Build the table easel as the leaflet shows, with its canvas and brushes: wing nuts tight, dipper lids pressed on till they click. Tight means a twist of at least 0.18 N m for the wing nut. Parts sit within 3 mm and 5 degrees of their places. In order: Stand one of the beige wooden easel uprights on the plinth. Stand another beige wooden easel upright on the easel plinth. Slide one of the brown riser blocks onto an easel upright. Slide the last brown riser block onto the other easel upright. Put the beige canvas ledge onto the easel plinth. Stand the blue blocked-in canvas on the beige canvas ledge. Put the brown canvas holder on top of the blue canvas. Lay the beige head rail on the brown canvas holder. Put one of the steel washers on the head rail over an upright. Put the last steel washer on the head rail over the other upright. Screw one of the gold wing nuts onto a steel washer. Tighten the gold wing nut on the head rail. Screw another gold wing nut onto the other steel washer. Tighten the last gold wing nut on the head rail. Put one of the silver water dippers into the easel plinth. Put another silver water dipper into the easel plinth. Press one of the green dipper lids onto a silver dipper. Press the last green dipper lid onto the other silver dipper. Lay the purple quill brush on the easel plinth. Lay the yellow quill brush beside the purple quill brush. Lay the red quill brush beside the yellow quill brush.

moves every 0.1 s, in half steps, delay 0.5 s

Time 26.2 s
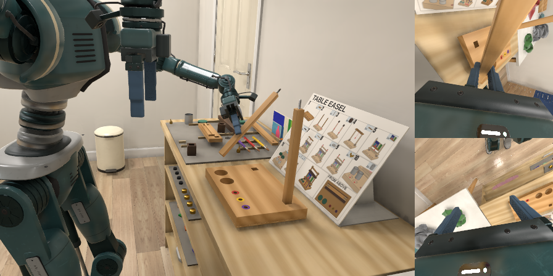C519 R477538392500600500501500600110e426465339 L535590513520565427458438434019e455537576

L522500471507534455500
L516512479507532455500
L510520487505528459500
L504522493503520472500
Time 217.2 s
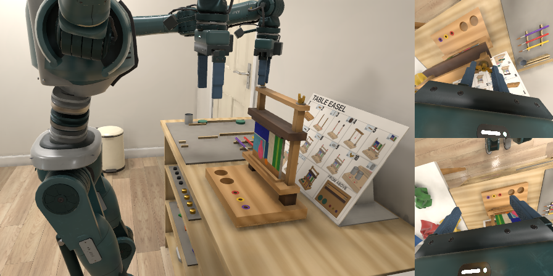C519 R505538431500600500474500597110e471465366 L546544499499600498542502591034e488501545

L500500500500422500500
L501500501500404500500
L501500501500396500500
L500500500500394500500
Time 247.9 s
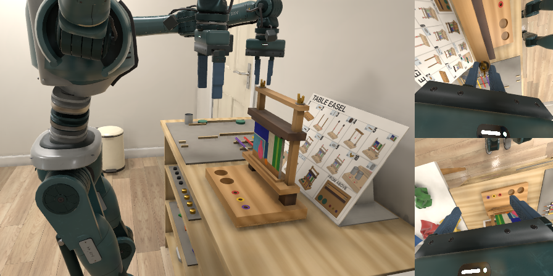C519 R505538431500600500474500597110e471465366 L546544499501600499404501527033e488502547

L499452501
L496454510500494500500
L491472522500488500500
L483496549500480500500
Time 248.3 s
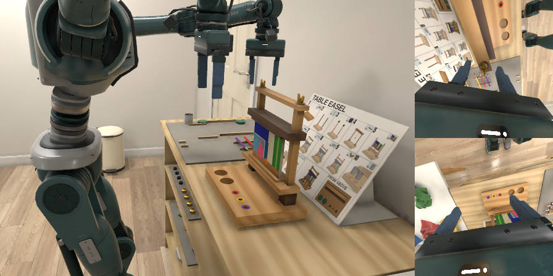C519 R505538431500600500474500597110e471465366 L546544499501600499404501527056e488502546

L473512576499472501500
L466524591499470501500
L464532595499470501500
L464536593501472501500
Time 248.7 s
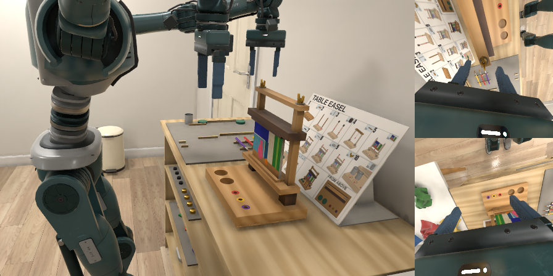C519 R505538431500600500474500597110e471465366 L545536501501600499403501524056e487498548

L464540593501474501500
L466540591500474503500
L466542591499472501500
L467542593500472500500
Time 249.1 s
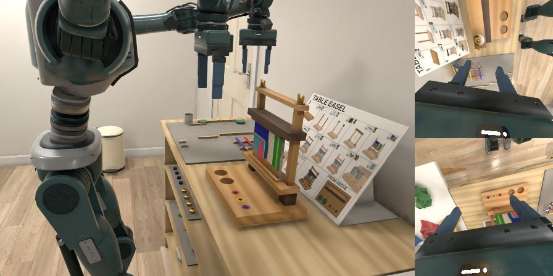C519 R505538431500600500474500597110e471465366 L539539517501600498400501504056e481501567

L467542593501472501500
L468544591500472503500
L470544590499472501500
L471546591500472500500
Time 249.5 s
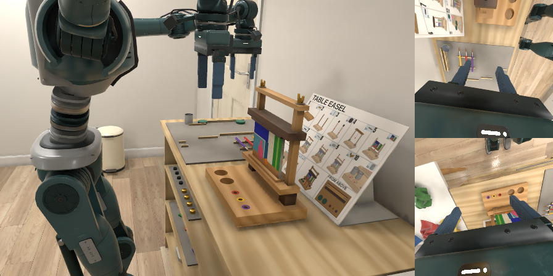C519 R505538431500600500474500597110e471465366 L532548537501600499401501484056e470507584

L471546591500470500500
L471546591501470501500
L473546593501470501500
L474546591500470500500
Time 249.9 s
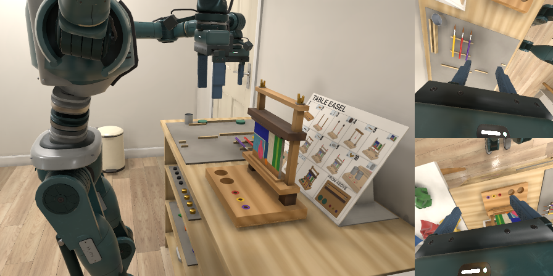C519 R505538431500600500474500597110e471465366 L524558559501600498408500461056e458512595

L471546591500470500500
L468546591500470500500
L467544590500470500500
L463542591501470501500
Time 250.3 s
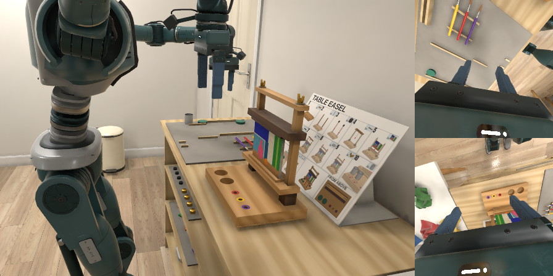C519 R505538431500600500474500597110e471465366 L519567576500600499417500444056e446516602

L459540590501470501500
L456538587500470500500
L453536587500472500500
L449534585500474500500
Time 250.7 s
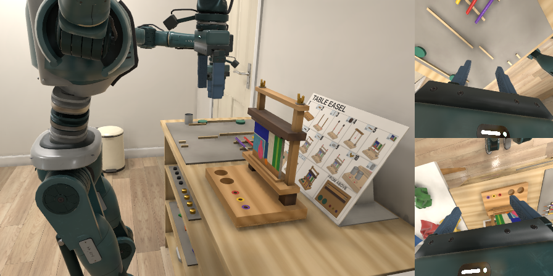C519 R505538431500600500474500597110e471465366 L512578598501600498434499425056e436518606

L446534585501472499500
L445534584503472500500
L445536581501472501500
L449542574500474500500
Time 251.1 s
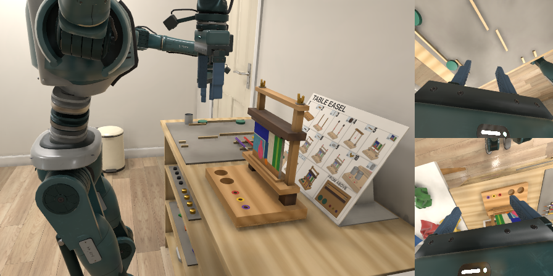C519 R505538431500600500474500597110e471465366 L503586615500600499450499413056e428520608

L455546566500474500500
L471542545500480500500
L487536521501488501500
L496522507
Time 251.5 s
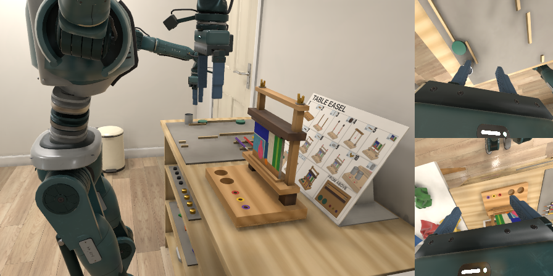C519 R505538431500600500474500597110e471465366 L492593634500600499469499405056e422521609

hold
hold
hold
L501512499
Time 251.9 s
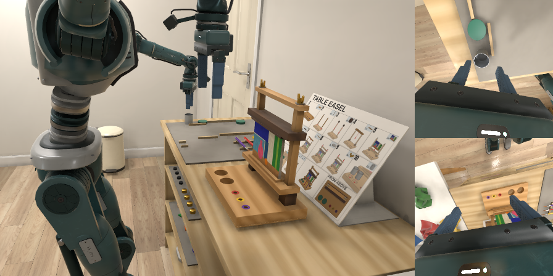C519 R505538431500600500474500597110e471465366 L484603646500600499486499401056e423524609

L501528499e514504497
L501538499e517510495
L503536500
L500530500500498500500
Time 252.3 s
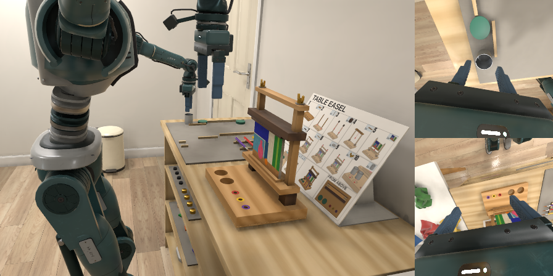C519 R505538431500600500474500597110e471465366 L483604646500600499487499401056e423524608

L500520500
hold
hold
hold
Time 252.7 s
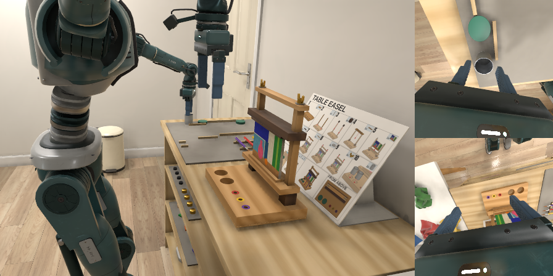C519 R505538431500600500474500597110e471465366 L484611646500600499487499401056e426527607

L500500500500500500460
L500500500500500500460
L500500500500500500460
hold
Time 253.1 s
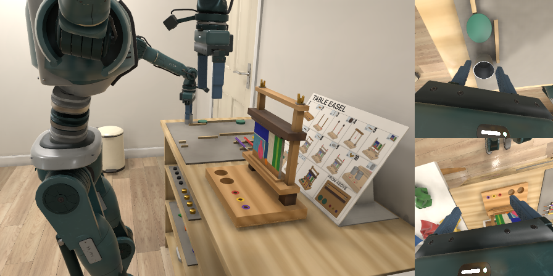C519 R505538431500600500474500597110e471465366 L484614646500600499488499401056e427528607

hold
L500500500500500500460
L500500500500500500460
L501500499500500500490
L501492499500500500490
L500478500500500500490
L500464494500502500500
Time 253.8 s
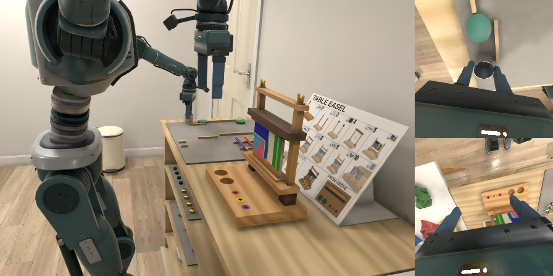C519 R505538431500600500474500597110e471465366 L484614646500600499488499401041e427528607

L500456480500506500500
L501454458500508500500
L501452432500510500500
L502454415500512500500
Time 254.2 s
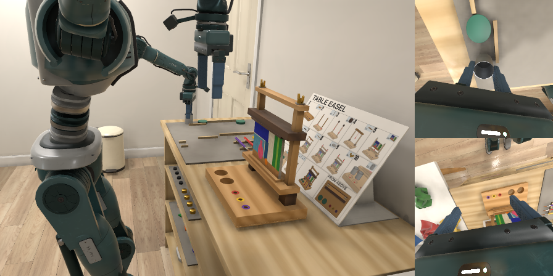C519 R505538431500600500474500597110e471465366 L484612645500600499487499401040e426527607

L503456408497512500500
L503462405497512500500
L505464404499512501500
L506466403500514500500
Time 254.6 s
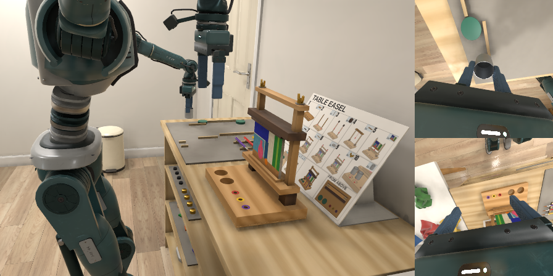C519 R505538431500600500474500597110e471465366 L484602637500600500482500402040e419521610

L506468403499514501500
L506470403499514501500
L510472401499514499500
L513472401499514499500
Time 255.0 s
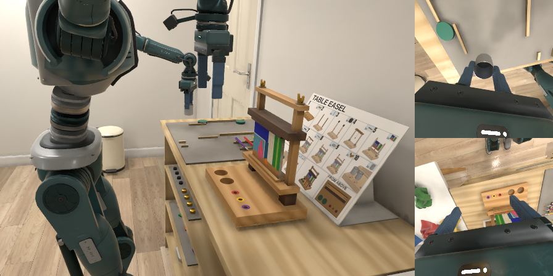C519 R505538431500600500474500597110e471465366 L485593617500600500473500404040e412518610

L513474401499514501500e537502498
L515476403499514501500e548502495
L516476404500516500500e554504493
L514480417500514500500
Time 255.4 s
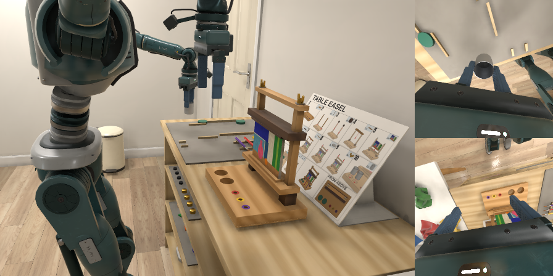C519 R505538431500600500474500597110e471465366 L486586593501600500462500408040e413517610

L513484435500510500500
L508492459499506501500
L503496483499504501500
hold
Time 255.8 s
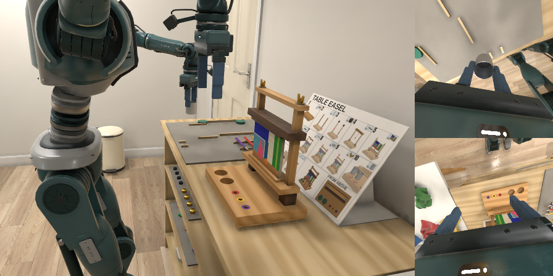C519 R505538431500600500474500597110e471465366 L489581574500600500453500412040e423518610

L500500500499500499500
hold
hold
B500501497
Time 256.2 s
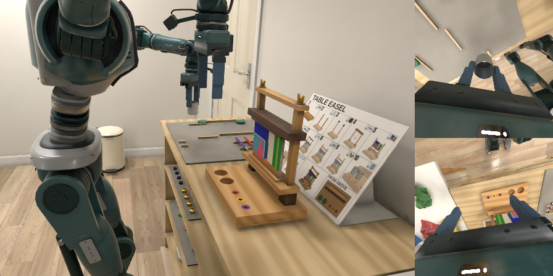C519 R505538431500600500474500597110e471465366 L491579565499600500448499415040e430519608

B498504490
B496509478
B494515466
B493520455
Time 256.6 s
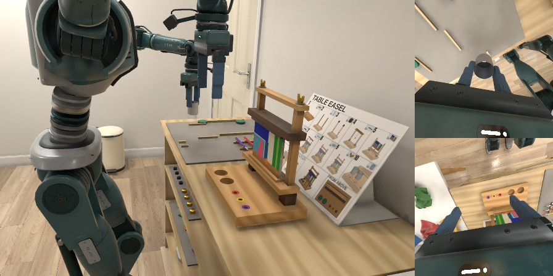C519 R505538431500600500474500597110e471465366 L491579565500600499448499415040e429519608

B491523446
B490526438
B490530431
B489532426
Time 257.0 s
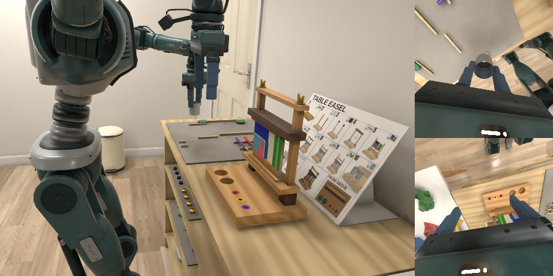C519 R500538428500600500480500598110e462465366 L494579563500600499443499418040e435519610

B489533423
B489534422
B489534422
B488533423
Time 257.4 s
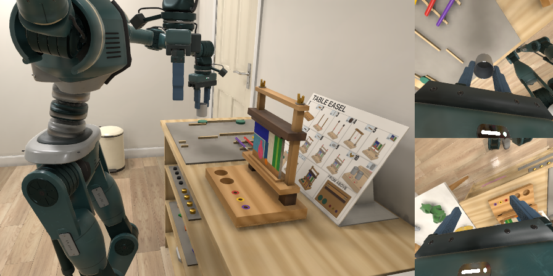C519 R481538423500600500501500600110e435465369 L503579556500600499427499432040e453519614

B489531427
B490528433
B491525440
B492522449
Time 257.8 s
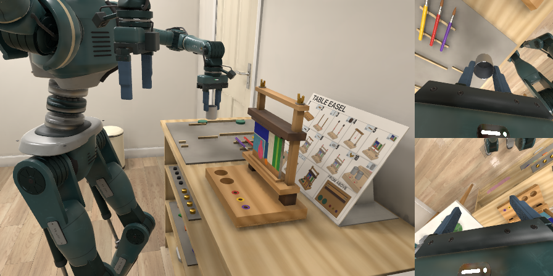C519 R462538422500600500521500598110e402465380 L511579548500600499415499448040e476519615

B493518459
B495513469
B497508480
hold
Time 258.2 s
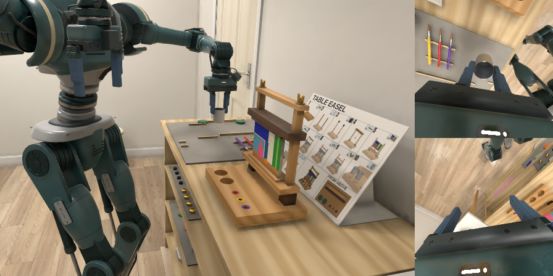C519 R442538425500600500543500591110e376465396 L517579537499600499405499468040e496519610

hold
hold
hold
hold
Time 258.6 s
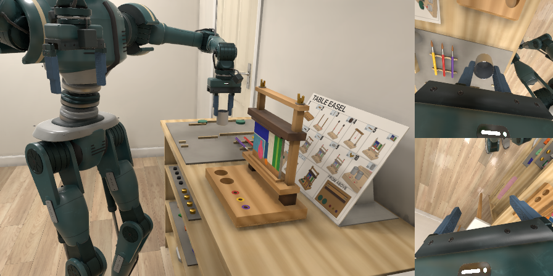C519 R434538427500600500550500587110e364465405 L519579533499600499403499476040e505519607

hold
R500510500e500510500 L500508500e500508500
R500524500e500524500 L500524500e500524500
R500538500e500538500 L500540500e500538500
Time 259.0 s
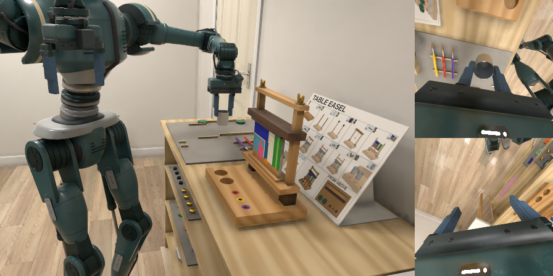C519 R435538427500600500550500587110e364465405 L519579533499600499403499476040e505519607

R500550500e501544499 L500550500e500546500
R500554500e503546497 L500554500e500548500
R500548500e501544499 L500548500e500544500
R500542500e500542500 L500540500e500542500
R500538500e499540501 L501536499e500540500
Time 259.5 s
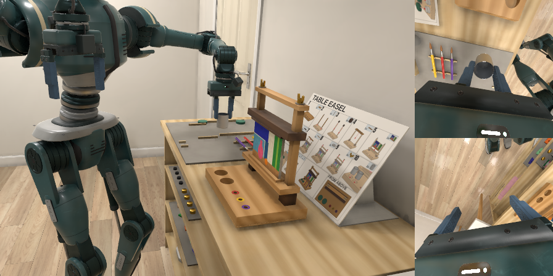C519 R435545427500600500550500587110e365470405 L519585533499600499403499476040e505524607

R500538500e499540501 L500538500e500540500
R500530500e496540501 L500530500e500538500
R500516500e496526501 L500516500e500524500
hold
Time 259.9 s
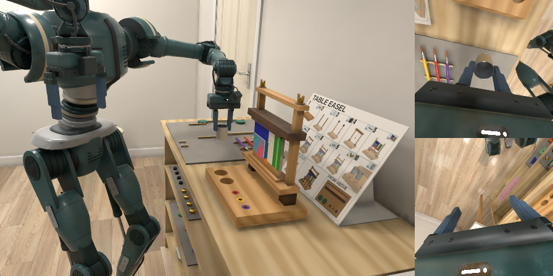C519 R435554427500600500550500587110e365479405 L519595533499600499403499476040e505534607

hold
hold
hold
L492498480500508500500
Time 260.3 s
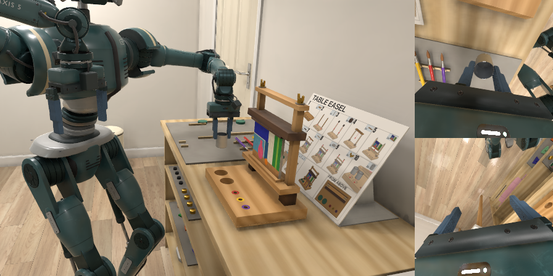C519 R435560427500600500550500587110e364487405 L519601533499600499403499476040e505541607

L484496457500516500500
L475494430500522500500
L471492412500526500500
L475490399500526500500
L484492396499524499500
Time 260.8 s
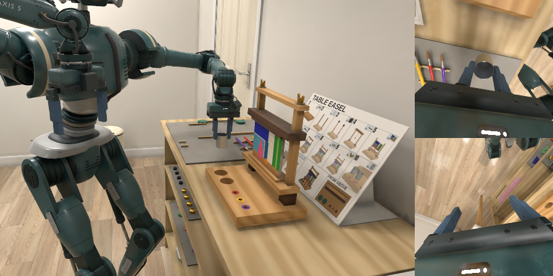C519 R435560427500600500550500587110e364487405 L518601531499600499402499478040e506541606

L496496404499520499500
L512502414500518500500
L524512433500514500500
L528520448499510499500
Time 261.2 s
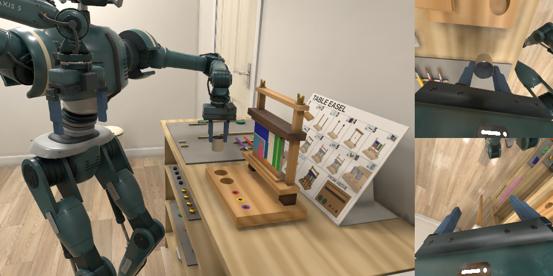C519 R435560427500600500550500587110e365487405 L513599516499600500400499494040e513544589

L520526469499506499500
L509528486497504500500
L503520497
hold
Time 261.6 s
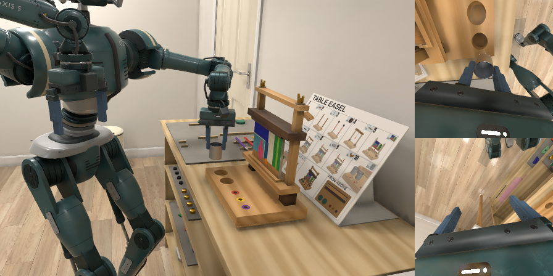C519 R435560427500600500550500587110e365487405 L514599495499600500400499510040e516545570

hold
hold
L500502500503500500500
L500506500
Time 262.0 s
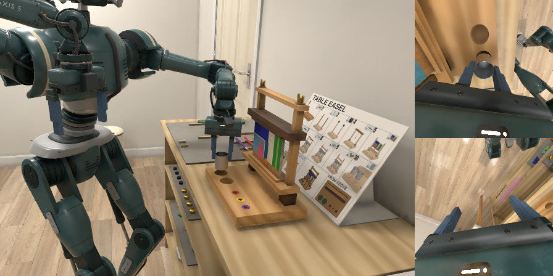C519 R435560427500600500550500587110e364487405 L517604491499600499401499513040e516548566

L499510499503500500500
L500512500
L500510500
L500510500
L500512500
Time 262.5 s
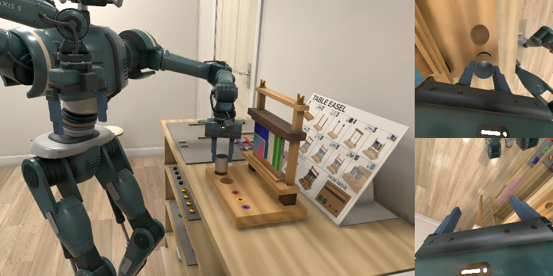C519 R435560427500600500550500587110e364487405 L517605491499600500401499513040e516548566

L500512500
L500510500
L500510500
L500512500
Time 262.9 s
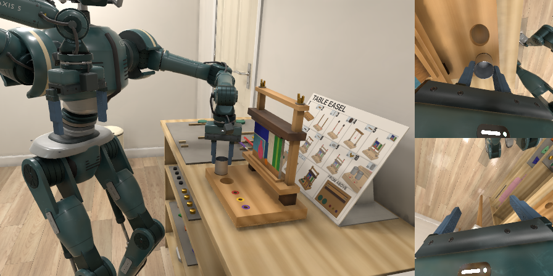C519 R435560427500600500550500587110e364487405 L517607491499600501401499513040e516549565

L500512500
L500510500
L500510500
L500512500
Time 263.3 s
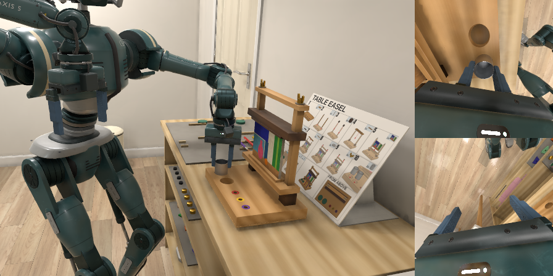C519 R435560427500600500550500587110e364487405 L517610491499600501401499513040e515550565

L500512500
L500508500
hold
hold
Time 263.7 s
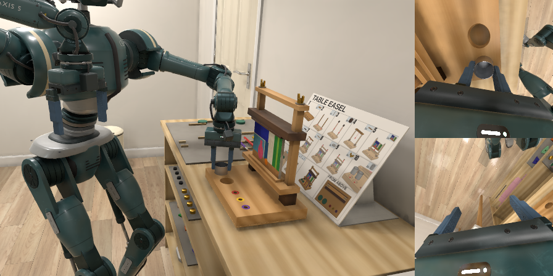C519 R435560427500600500550500587110e364487405 L517613490499600501401499513040e515551565

L500504500500500500516
hold
hold
hold
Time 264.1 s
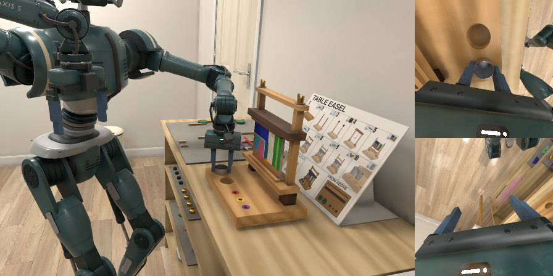C519 R434560427500600500550500587110e364487405 L517614490499600501401499513040e515552565

hold
hold
L500486500
L500462500
L497452508
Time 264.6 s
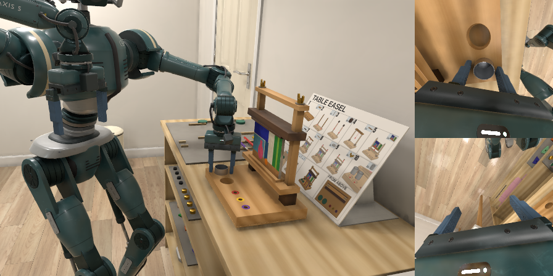C519 R435560427500600500550500587110e364487405 L517615490499600501401499513056e515552565

L493464521
L484482544e502486542
L473492567e499484565
L474496583e493488582
L488498592
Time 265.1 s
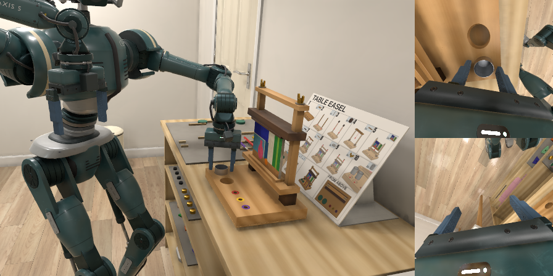C519 R435560427500600500550500587110e364487405 L517609491500600501401499513056e516549566

L508500595
L528496595
L545496593
L556494590
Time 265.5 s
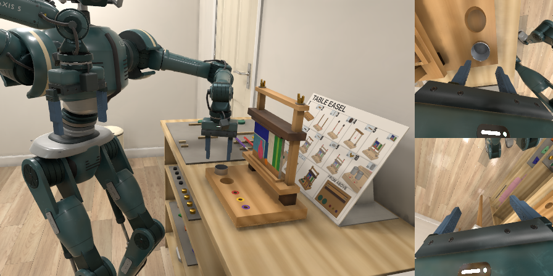C519 R435560427500600500550500587110e364487405 L513606502500600500401500513056e515546579

L565492585500502500500
L571490576
L579486568
L585482560
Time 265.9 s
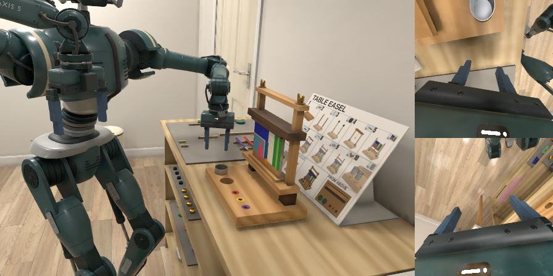C519 R435560427500600500550500587110e364487405 L516605522500600500401500513056e509543599

L591480551501502499500
L595478542
L598474530500502500500
L599472522500504500500
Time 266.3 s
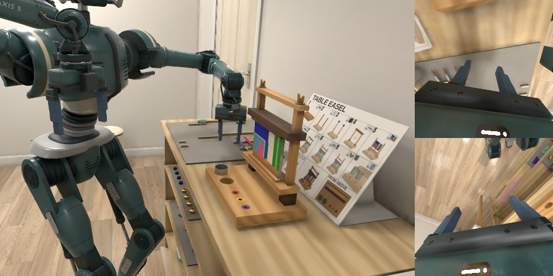C519 R434560427500600500550500587110e364487405 L530603539500600500401500514056e503540610

L602476516501506499500
L603482515500512497500e534488440
L593496513500520497500e531490437
L576510510500528497500e524504438
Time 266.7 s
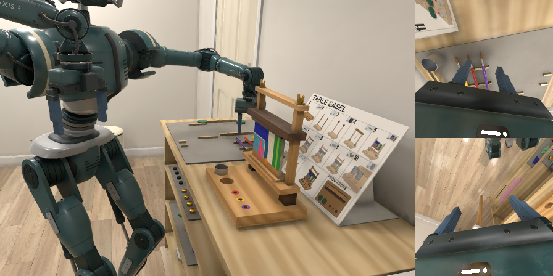C519 R435560427500600500550500587110e364487405 L550598550500600500401500515056e505539608

L555524505501532499500e518510444
L534536504501534499500
L520536500501530499500
L508530500501520499500
